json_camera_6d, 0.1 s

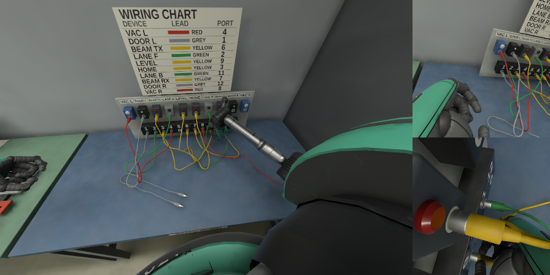R 22 -39 775, -62 11 77, 74 41 54, 2, tips 16 34 107, 18 56 110, 7 45 63, -10 43 56, -22 41 51. L -480 112 405, 74 35 57, 24 66 -71, 11, tips 18 -28 106, 17 -65 108, 6 -43 74, -10 -40 66, -21 -39 60. Base. Head -28 45. Camera 596, 1 -70 -72
{"right": {"position": [0.022, -0.039, 0.775], "rotation": [0.255, -0.906, 0.339, 0.740, 0.408, 0.535], "gripper": 0.002, "thumb": [0.016, 0.034, 0.107], "index": [0.018, 0.056, 0.110], "middle": [0.007, 0.045, 0.063], "ring": [-0.010, 0.043, 0.056], "little": [-0.022, 0.041, 0.051]}, "left": {"position": [-0.480, 0.112, 0.405], "rotation": [0.628, -0.665, -0.404, 0.240, 0.659, -0.713], "gripper": 0.011, "thumb": [0.018, -0.028, 0.106], "index": [0.017, -0.065, 0.108], "middle": [0.006, -0.043, 0.074], "ring": [-0.010, -0.040, 0.066], "little": [-0.021, -0.039, 0.060]}, "base": [0.000, 0.000, 0.000], "head": [-0.487, 0.784]}

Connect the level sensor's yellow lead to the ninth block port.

{"right": {"position": [0.023, -0.041, 0.776], "rotation": [0.256, -0.906, 0.337, 0.740, 0.408, 0.535], "gripper": 0.006, "thumb": [0.017, 0.029, 0.107], "index": [0.017, 0.065, 0.107], "middle": [0.007, 0.042, 0.072], "ring": [-0.010, 0.042, 0.062], "little": [-0.021, 0.038, 0.057]}, "left": {"position": [-0.479, 0.112, 0.405], "rotation": [0.628, -0.666, -0.404, 0.240, 0.659, -0.713], "gripper": 0.012, "thumb": [0.018, -0.027, 0.107], "index": [0.017, -0.065, 0.108], "middle": [0.006, -0.043, 0.074], "ring": [-0.010, -0.040, 0.065], "little": [-0.021, -0.039, 0.060]}, "base": [0.000, 0.000, 0.000], "head": [-0.484, 0.784]}
